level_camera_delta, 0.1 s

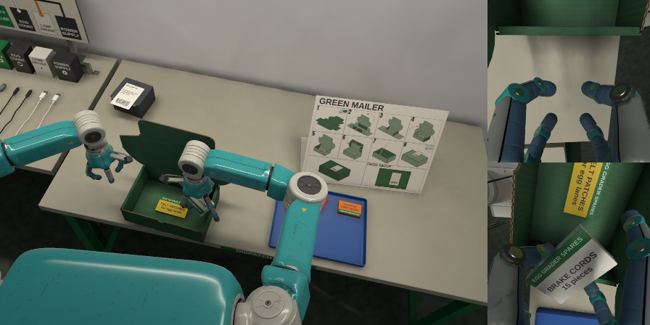R -74 1016 564, 0 100 -1, 72 1 69, 49, tips 0 -30 123, 75 0 122, 0 32 123, -85 0 118. L -351 1010 646, 0 100 0, 50 0 -87, 43, tips 0 28 123, 28 0 123, 0 -29 124, -28 0 123. Base. Camera 1983, 5 82 57, 100 -6 0

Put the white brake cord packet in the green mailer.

R454520517501500500485t500514495i500500500m500480493r500500500 L500500500500500500499t500500500i500500500m500500500r500500500
